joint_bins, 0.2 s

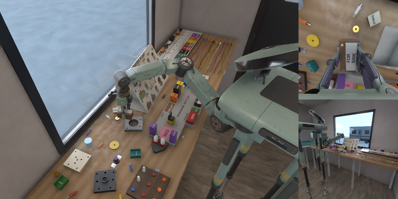R joints 16 111 -87 90 -69 93 43, 681 284 917, 1 0 -100, 54 -84 0, 41. Torso joints 580. Base. Camera -27 766 1814, 53 -50 -69, -69 -72 0

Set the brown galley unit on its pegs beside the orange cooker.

157 127 141 160 130 128 198 70 127 128 128 128
